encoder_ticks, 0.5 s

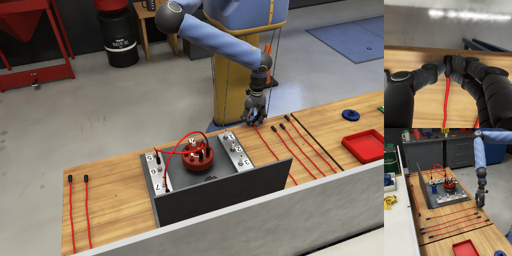R joints 89 44 -119 114 -64 -12 68, 625 -244 23, 0 -1 -100, -1 100 -1, 9, tips 0 -16 176, 15 15 178, -15 15 178. Torso joints 834. Base. Camera 1612 -833 1003, -72 19 -67, 29 95 -4
3066,2544,697,3349,1323,1908,2820,9,0,-16,176,15,15,178,-15,15,178,834,0,0,2048

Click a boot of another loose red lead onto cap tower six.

3067,2566,680,3429,1322,1868,2862,0,0,1,169,15,2,172,-15,2,173,831,0,0,2048
